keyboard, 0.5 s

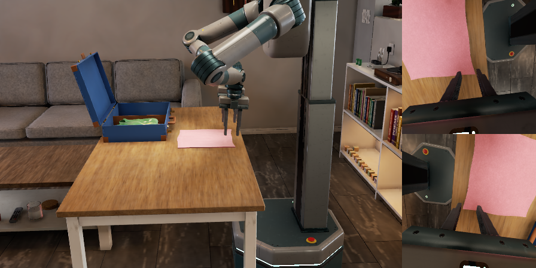R 124 636 2122, -8 100 0, -100 -8 -1, 45. L 123 635 1914, -7 100 0, 100 7 1, 44. Base. Camera 701, -1 32 95, 100 2 0

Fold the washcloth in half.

R> d3 f7 L> d3 f6 s1
